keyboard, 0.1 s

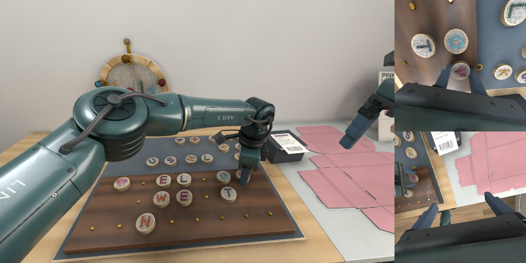R 358 184 260, 0 99 13, 100 -1 7, 110. L 141 370 342, 0 100 -1, 27 1 96, 41. Base. Camera 412, 0 53 85, 100 0 0

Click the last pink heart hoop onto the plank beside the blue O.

L> x10
